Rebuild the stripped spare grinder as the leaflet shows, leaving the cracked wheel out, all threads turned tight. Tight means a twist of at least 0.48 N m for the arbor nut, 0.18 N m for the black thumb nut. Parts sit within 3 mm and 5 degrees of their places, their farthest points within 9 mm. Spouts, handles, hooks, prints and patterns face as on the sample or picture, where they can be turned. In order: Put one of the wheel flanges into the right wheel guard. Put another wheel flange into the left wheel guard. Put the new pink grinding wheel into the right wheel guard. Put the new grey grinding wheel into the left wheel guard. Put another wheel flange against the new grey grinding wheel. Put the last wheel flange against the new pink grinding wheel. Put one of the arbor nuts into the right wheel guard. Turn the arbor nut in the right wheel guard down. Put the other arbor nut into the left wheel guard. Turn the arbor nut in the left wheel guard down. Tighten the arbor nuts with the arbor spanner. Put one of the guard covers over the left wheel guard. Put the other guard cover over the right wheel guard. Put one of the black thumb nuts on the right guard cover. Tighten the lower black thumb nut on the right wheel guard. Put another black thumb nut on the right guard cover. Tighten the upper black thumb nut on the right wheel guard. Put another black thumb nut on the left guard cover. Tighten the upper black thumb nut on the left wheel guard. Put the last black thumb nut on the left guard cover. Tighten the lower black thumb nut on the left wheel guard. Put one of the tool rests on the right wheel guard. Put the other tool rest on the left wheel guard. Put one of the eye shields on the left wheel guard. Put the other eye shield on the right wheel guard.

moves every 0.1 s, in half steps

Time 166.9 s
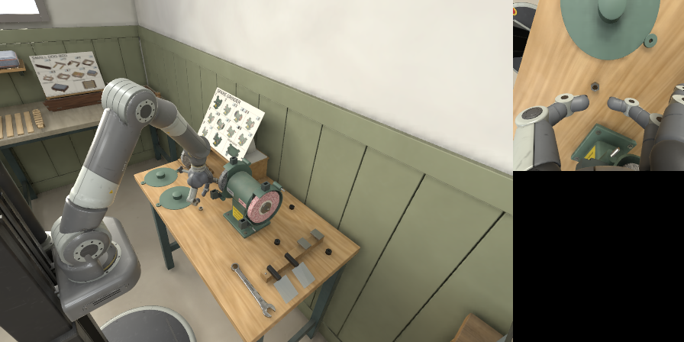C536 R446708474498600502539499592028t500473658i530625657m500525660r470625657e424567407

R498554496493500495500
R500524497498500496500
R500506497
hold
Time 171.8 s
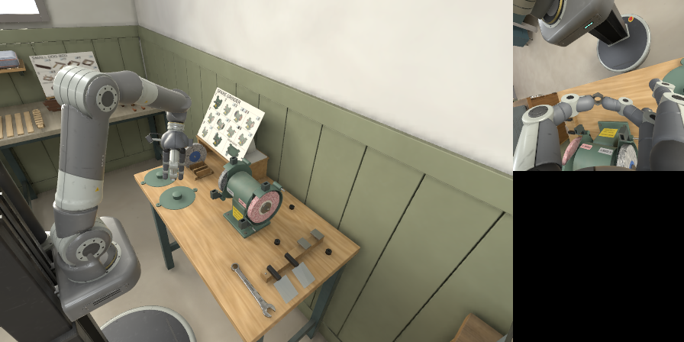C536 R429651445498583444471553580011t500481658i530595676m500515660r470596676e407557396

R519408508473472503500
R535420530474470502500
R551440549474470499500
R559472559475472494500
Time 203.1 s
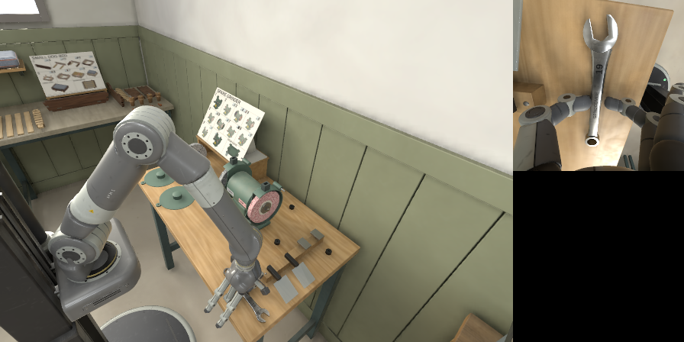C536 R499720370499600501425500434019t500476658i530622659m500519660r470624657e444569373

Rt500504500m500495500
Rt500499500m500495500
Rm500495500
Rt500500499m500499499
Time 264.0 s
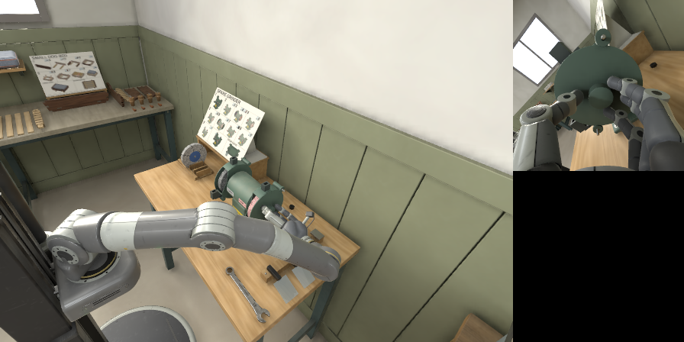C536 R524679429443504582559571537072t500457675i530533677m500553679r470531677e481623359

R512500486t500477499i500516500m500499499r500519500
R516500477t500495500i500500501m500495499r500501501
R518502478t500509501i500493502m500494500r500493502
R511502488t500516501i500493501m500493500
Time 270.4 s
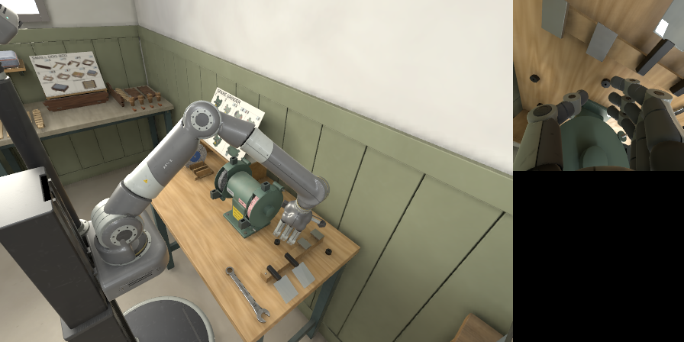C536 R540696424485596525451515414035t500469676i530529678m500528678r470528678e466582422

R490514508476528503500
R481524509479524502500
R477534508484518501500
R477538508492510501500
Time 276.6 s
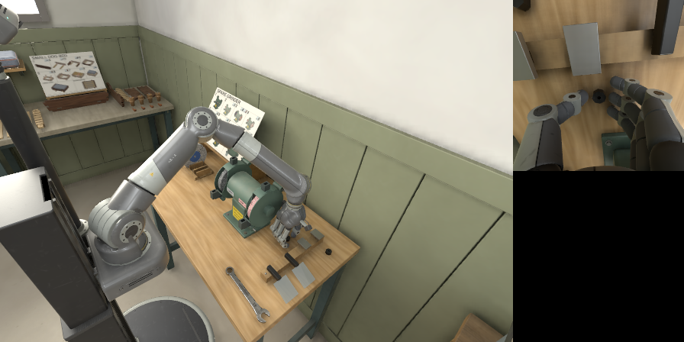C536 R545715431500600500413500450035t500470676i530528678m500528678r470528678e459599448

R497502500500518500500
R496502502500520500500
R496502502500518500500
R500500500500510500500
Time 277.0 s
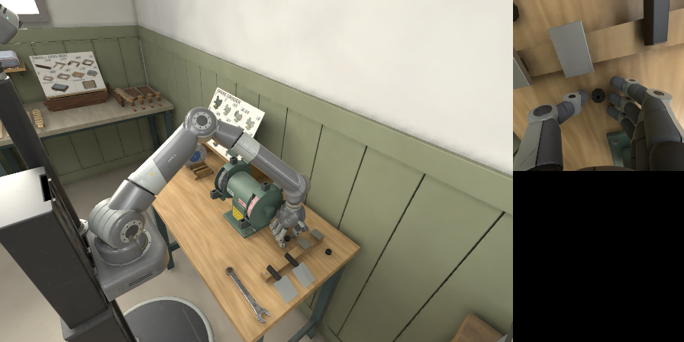C536 R544716432500600500407500463035t500470676i530528678m500528678r470528678e458601450

R501500498500504500500
hold
hold
Rt500505500i500496500m500496500r500496500
Rt500512500i500488500m500489500r500489500
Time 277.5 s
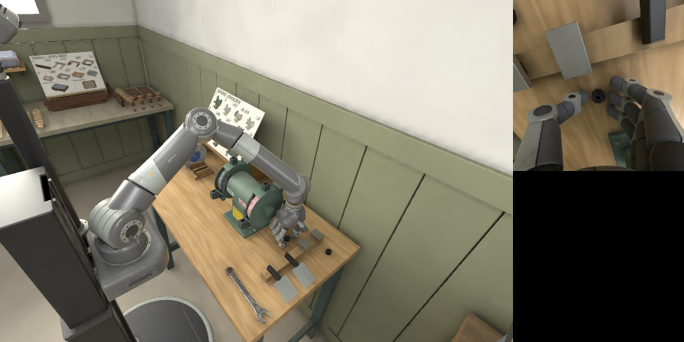C536 R544716431500600500407500464034t500470676i530528678m500528678r470528678e458601450

Rt500503499i500499500m500499500r500499500
Rt500503500i500498500m500498500r500498500
Rt500501500i500495500m500499500r500495500
Rt500500501i500495500m500500501r500495500
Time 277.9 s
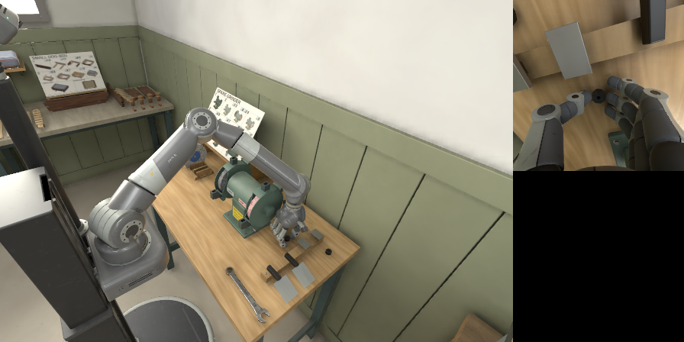C536 R544716431500600500407500464024t500476676i530522678m500523678r470523678e458601450

Rt500499500i500495500m500501500r500495500
Rt500503499i500499500m500498500r500499500
Rt500508497i500498499m500495498r500498499
Rt500504500i500498500m500496500r500498500
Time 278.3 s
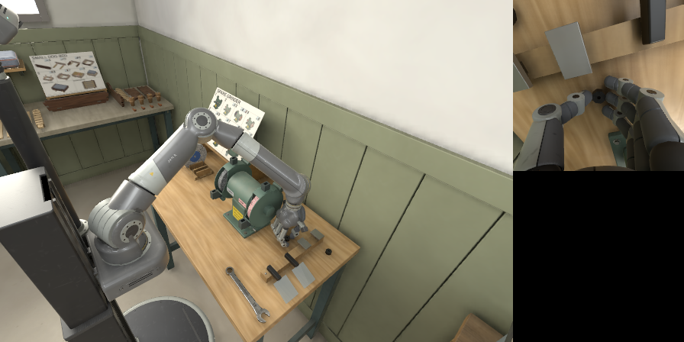C536 R544716431500600500407500464022t500477676i530518678m500522678r470518678e458601450

Rt500501500i500499500m500499500r500499500
Rt500503499i500498500m500496499r500498500
Rt500508497i500496499m500494498r500496499
Rt500510496i500495498m500493497r500495498
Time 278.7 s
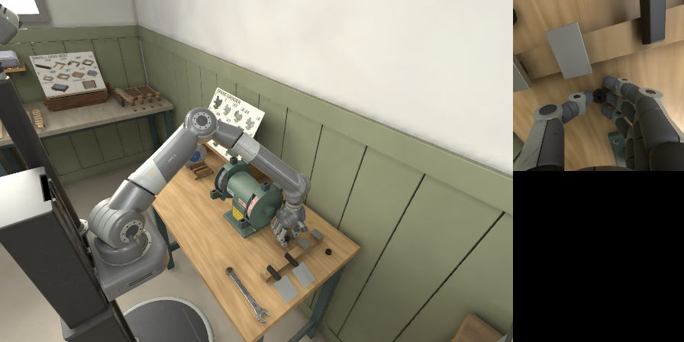C536 R544716431500600500407500464020t500479675i530516678m500523678r470516678e458601450

Rt500510496i500495498m500491497r500495498
Rt500509497r500497499
Rt500507498m500489497
hold
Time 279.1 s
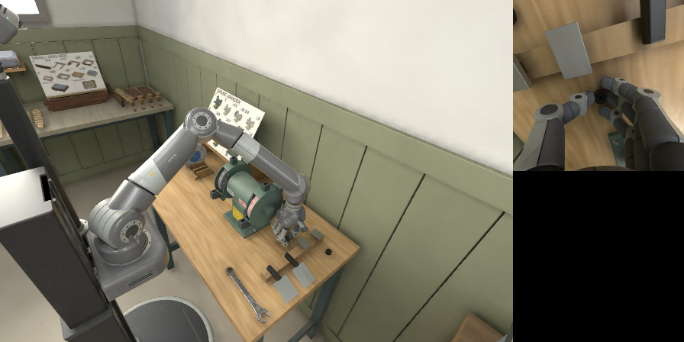C536 R544716431500600500407500464019t500482674i530511676m500524679r470512676e458601450

hold
R500482500i500499500m500488497
R500466500500498500500
R499466502507488500500
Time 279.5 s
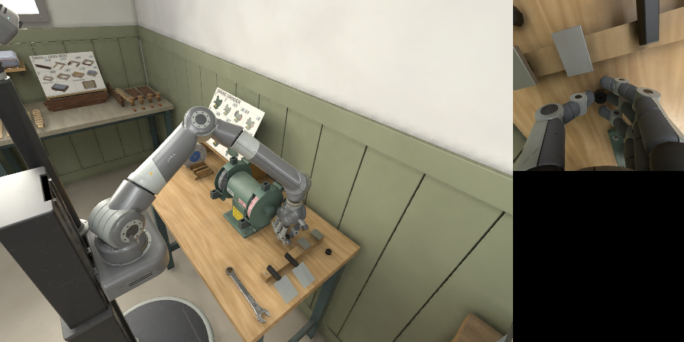C536 R544712431500600500407500464019t500481675i530511676m500524679r470511676e457599449

R499474502516478501500
R501476498520472502500
R501476498522470501500
R499478502521470498500
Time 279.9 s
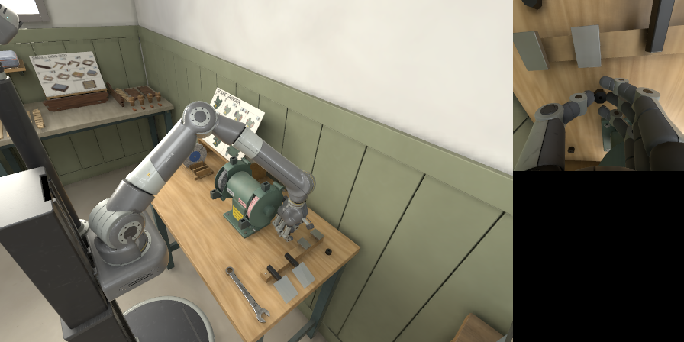C536 R544707432499599514416506446019t500481675i530510676m500524679r470511676e460591440

R499478502520470497500
R498480499520468497500
R500480500521468495500
R500480500522470493500
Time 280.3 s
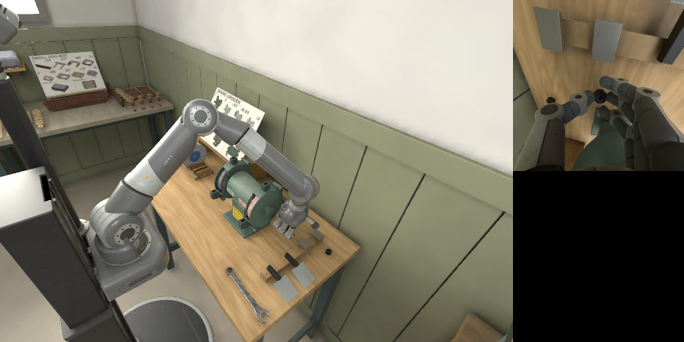C536 R544702433497596528431518430019t500481675i530510676m500524679r470511676e463585429

R500482500522470493500
R500482497520470492500
R501482496520470492500m500487496r500499500
R501482496520470489500
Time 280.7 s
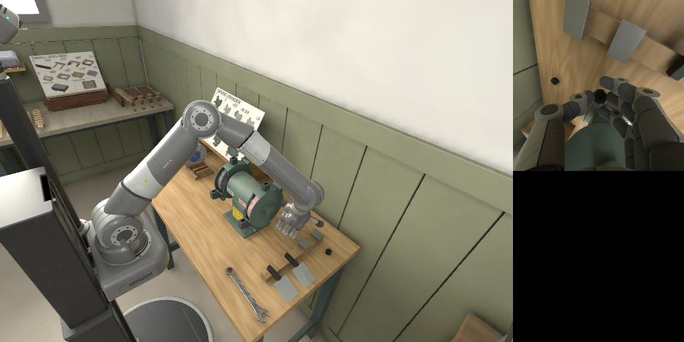C536 R544698432494591541451534420019t500481675i530510676m500523679r470511676e466581419

R502484494520470489500
R501484491520470489500
R502484490519472487500
R501486491520472485500
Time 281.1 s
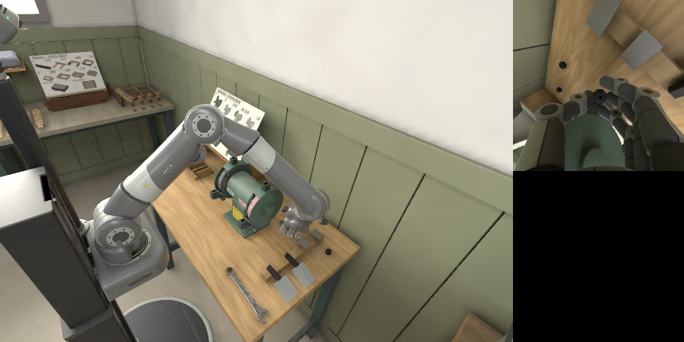C536 R544694431492585553473549417019t500481675i530510676m500523679r470510676e470580410

R501488491519472487500
R502488490518472485500
R501488488519472484500
R501486488520472482500
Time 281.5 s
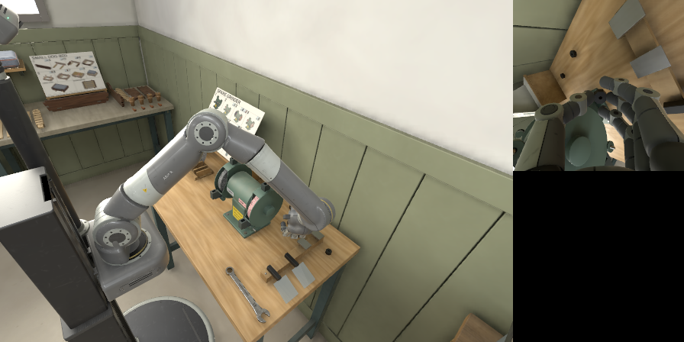C536 R544691429489577562498562422019t500481675i530510676m500523679r470510676e473581402

R504488488520474482500
R504490488518474481500
R502490490518474481500
R502488490518476481500
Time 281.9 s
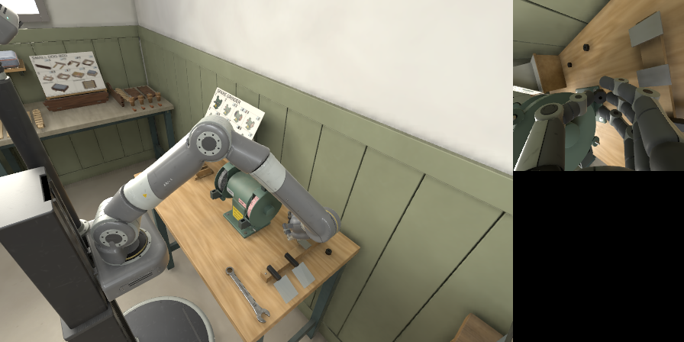C536 R545689427486570570523571434019t500481675i530510676m500523679r470510676e476582394

R502490487518476481500
R502492487519474479500
R504492488518476478500
R504490488518476478500
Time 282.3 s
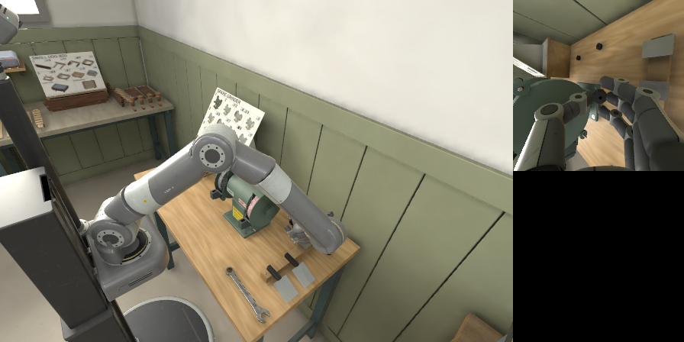C536 R546686424483562576546574450019t500481675i530510676m500523679r470510676e479585387

R502490487519476477500
R502492487519478477500
R504492488518478478500t500507498m500486495
R504490488519478477500
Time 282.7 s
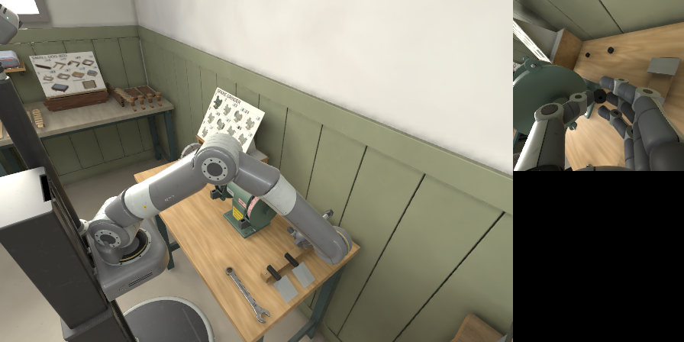C536 R546684422479555581566569470019t500481675i530510676m500523679r470510676e482588379

R501492488519478477500
R502492487517480475500
R501492488517480475500
R501492488518480474500
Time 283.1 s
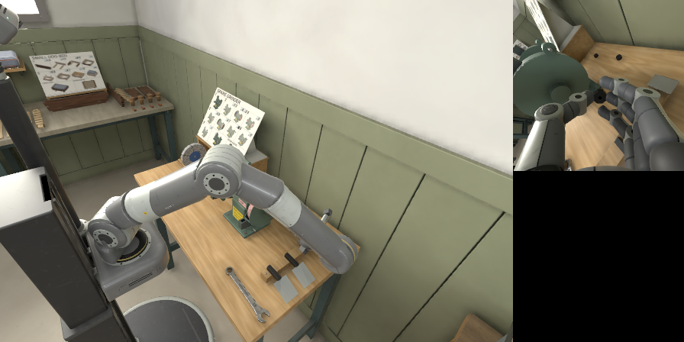C536 R546682419475548584581558491019t500481675i530510676m500523679r470510676e484591372

R500492486518480474500
R498492486517480475500
R496492488517480475500
R496494488518482474500
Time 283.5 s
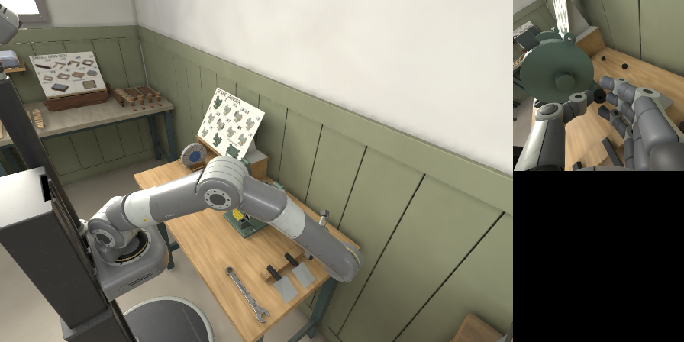C536 R546680416471541586591540511019t500481675i530510676m500523679r470510676e485595365

R495496487518482474500
R492496487518482474500
R490498490518482474500
R487500491518482474500
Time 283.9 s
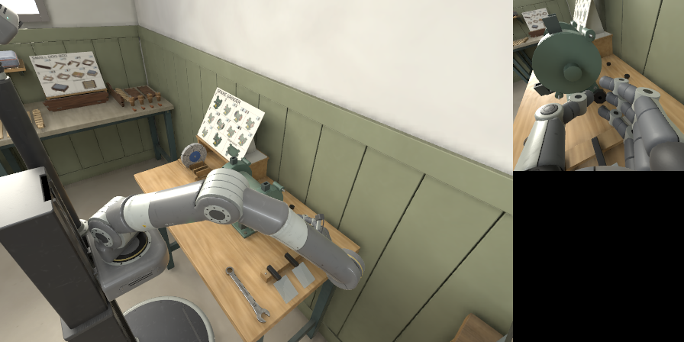C536 R544679414467535588594518528019t500481675i530510676m500523679r470510676e486599358

R487502491518482474500
R487504494520484472500
R486506495521484473500
R485506497518484474500
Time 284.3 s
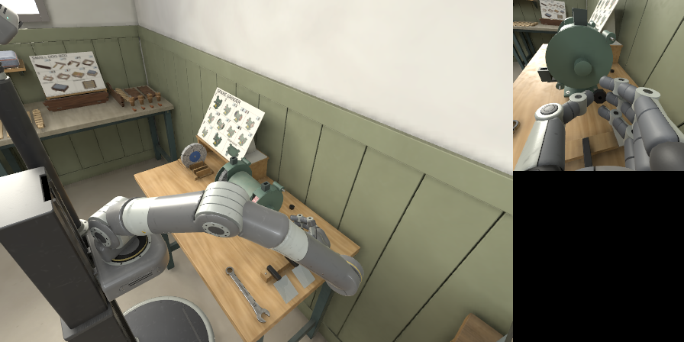C536 R541680412462529588591492541019t500481675i530510676m500523679r470510676e486603352

R484508499518484474500
R484508499520484472500
R486508500520484472500
R486508500520484472500
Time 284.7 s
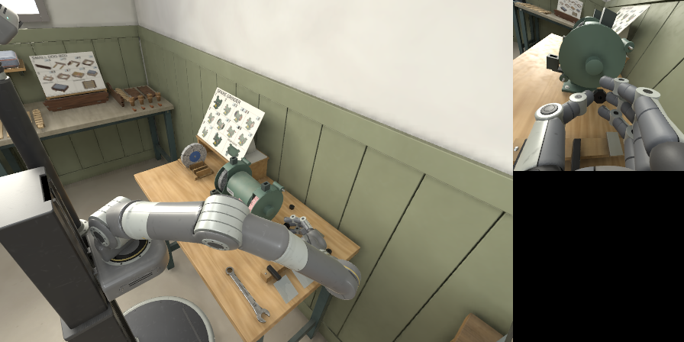C536 R538682412458525587581467549019t500481675i530510676m500523679r470510676e486607347

R484508501518484474500e504518488
R484510501518486474500
R486510502521486473500
R484512501521486473500
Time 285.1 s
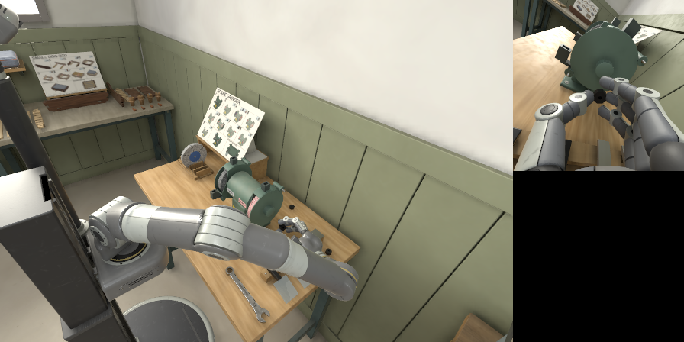C536 R534684412453521585566444550019t500481675i530510676m500523679r470510676e487612343

R484510501518486474500
R490506503511492484500
hold
hold
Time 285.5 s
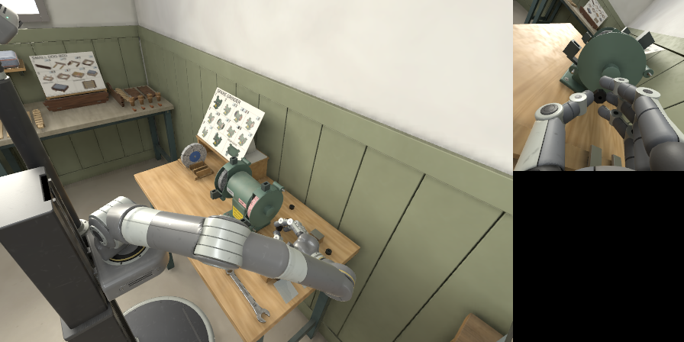C536 R532685412450519584555432548019t500481675i530510676m500523679r470510676e487615341

R498500499
R497500500501498498500
R492504501508494489500
R486510502518490478500
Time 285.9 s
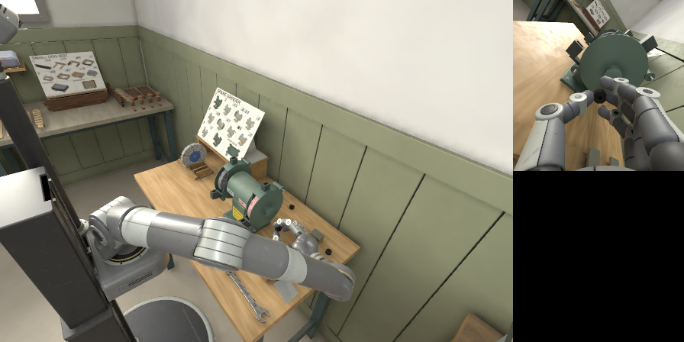C536 R531686412449519584549426547019t500481675i530510676m500523679r470510676e487616340

R483512503521488473500
R483512503522488472500
R480512503522488472500
R480512503521488473500
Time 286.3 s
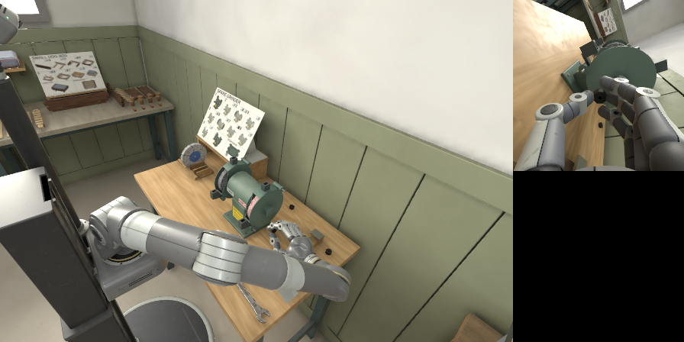C536 R527688413445516582527411536019t500481675i530510676m500523679r470510676e486621336

R479514502521488473500
R478516504524488473500
R477516506524488473500
R476516503523488474500e489538470
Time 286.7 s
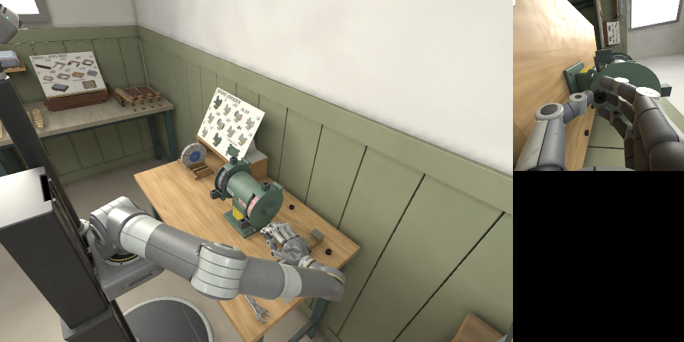C536 R522692414440514579505402521019t500481675i530510676m500523679r470510676e486627332

R474516502520490475500e481548457
R473518503518492478500e480550459
R472518505512496486500e481542465
R471516507e482532470
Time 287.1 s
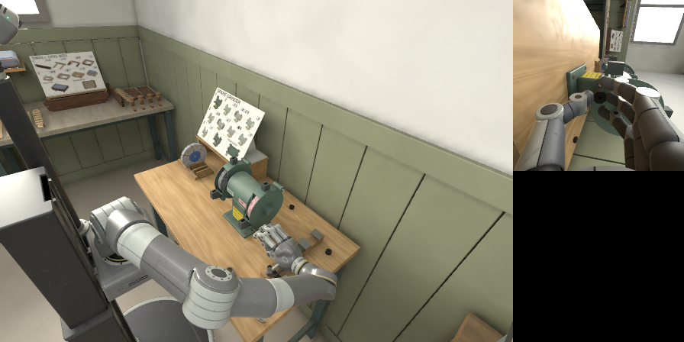C536 R516696415438513578491401509019t500481675i530510676m500523679r470510676e482637323

R482510502e488518482
R494504501
hold
hold
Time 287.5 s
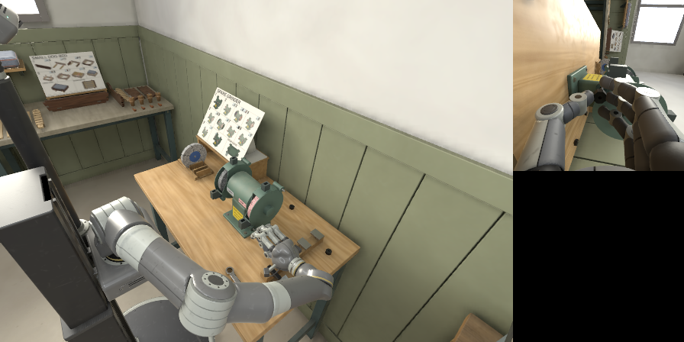C536 R514697415438513578491401510019t500481675i530510676m500523679r470510676e480639321

hold
R497496500
R494494501
R493494503
R494498505
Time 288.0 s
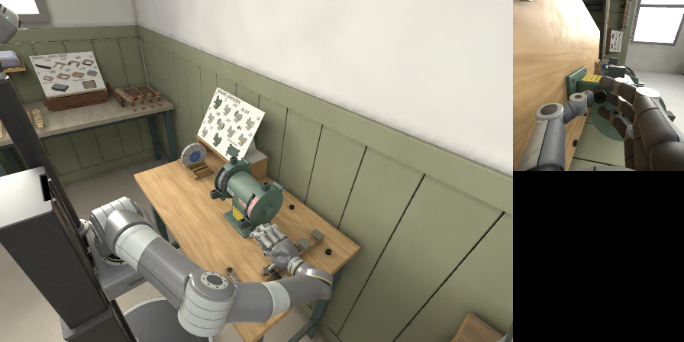C536 R513696415438513578491401510019t500481675i530510676m500523679r470510676e480638321

R495500507
R495500507
R494500505
R494500505
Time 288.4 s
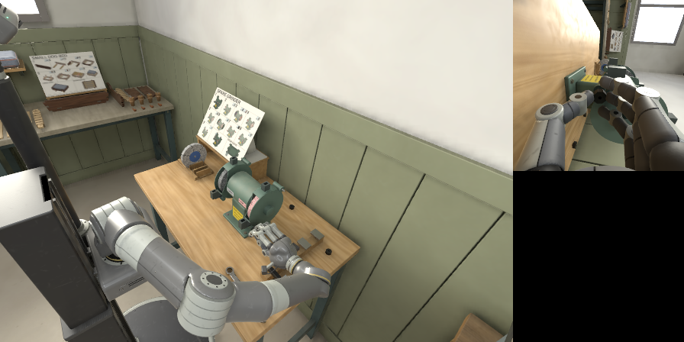C536 R512696417438513578491401510019t500480675i530510676m500523678r470510676e480638320

R497498505
hold
hold
R498498503
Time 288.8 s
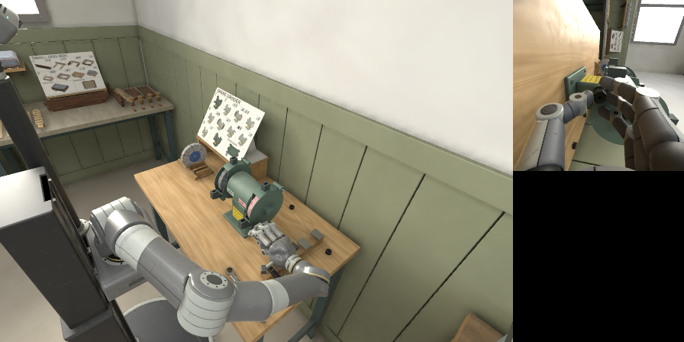C536 R512696417438513578491401510019t500480675i530510676m500522678r470510676e480638320

R495498507
R494498508498500503500
R494498505494502508500t500511496m500492498
R495498504490502515500
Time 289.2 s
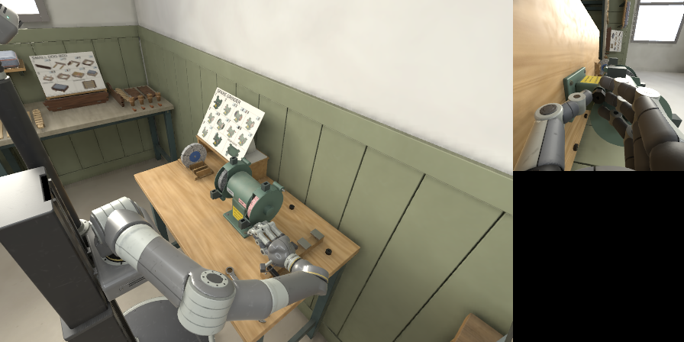C536 R511696418439513578494401512019t500478676i530510676m500520677r470510676e480637321

R497498505484504523500
R497496505472506537500
R495496504462508547500
R497496505458508553500
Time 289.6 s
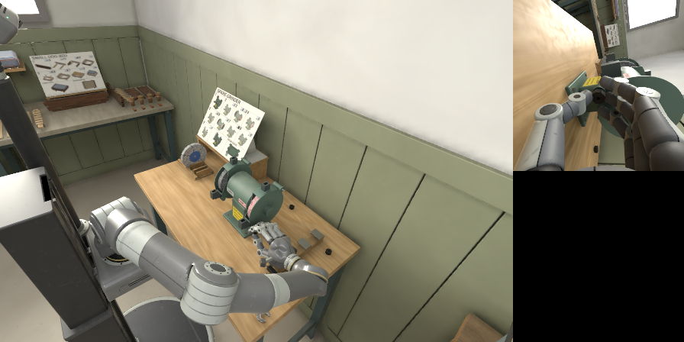C536 R511696418439513578520407531019t500478676i530510676m500521678r470510676e482632324

R497496505460508553500
R497496505474504533500
hold
R497496505498500503500
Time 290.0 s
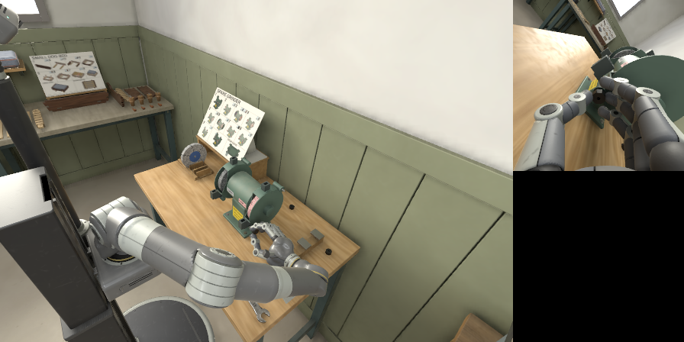C536 R511696418438513578543423547019t500478676i530510676m500521678r470510676e484627328

hold
hold
R499500502
hold
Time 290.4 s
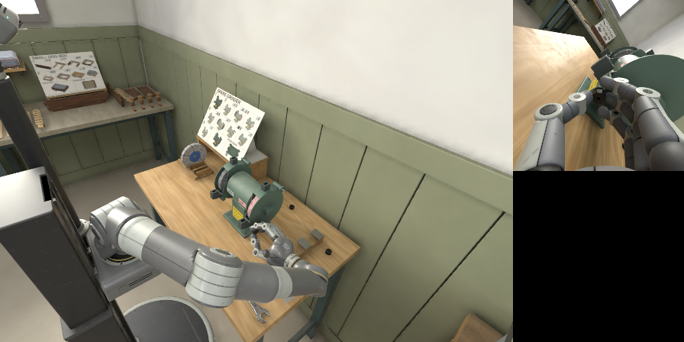C536 R511696418438513578544423547019t500479676i530510676m500521678r470510676e484627328

R499498502
hold
R500500500
hold
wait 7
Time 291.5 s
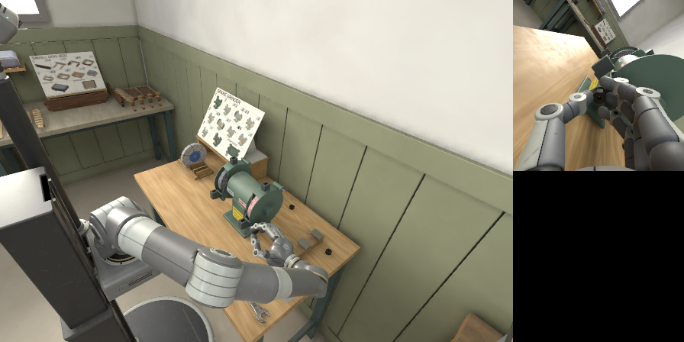C536 R511696418438512578544423547019t500479676i530510676m500522678r470510676e484628328

R498496503509498487500t500507498m500495499
R498494506520496475500t500501500m500499500
R499494504521496473500t500499500i500502500m500501500r500502500
R499496504518496478500t500498499i500503500m500503500r500503500
